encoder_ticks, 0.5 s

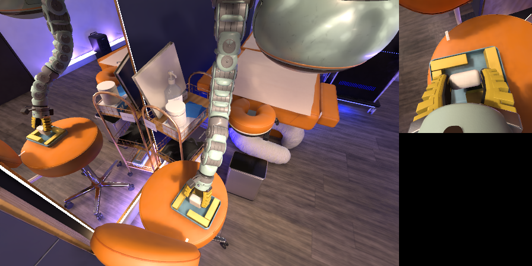R joints -111 4 2 12 -20 -12 -136, 196 369 693, 9 53 -84, 99 -15 1, 52. Torso joints 679. Camera 56 641 1389, 29 -63 -72, -91 -42 0
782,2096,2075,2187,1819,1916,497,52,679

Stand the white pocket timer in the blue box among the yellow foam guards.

769,2121,2080,2138,1745,1955,587,43,679
